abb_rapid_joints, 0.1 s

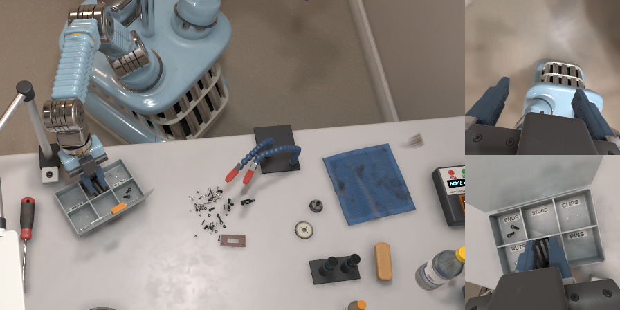R joints 28 1 -25 64 3 81 -33, 340 -632 71, 37 -10 -92, -39 -92 -6, 21. L joints -26 10 -3 67 -19 110 18, 424 202 126, 0 0 -100, 0 -100 0, 94. Torso joints 186. Camera 825 -997 1429, -18 42 -89, 80 59 11
T_ROB_R: MoveAbsJ [27.8,1.2,-24.8,64.0,3.4,81.4,-32.5], vmax, fine, tool0;
T_ROB_R: g_MoveTo 21.3;
T_ROB_L: MoveAbsJ [-26.4,10.0,-3.4,67.4,-19.0,109.7,17.7], vmax, fine, tool0;
T_ROB_L: g_MoveTo 94.0;
Set_torso [185.7];

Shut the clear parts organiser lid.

T_ROB_R: MoveAbsJ [27.2,2.0,-24.7,60.9,7.0,82.3,-15.9], vmax, fine, tool0;
T_ROB_R: g_MoveTo 30.3;
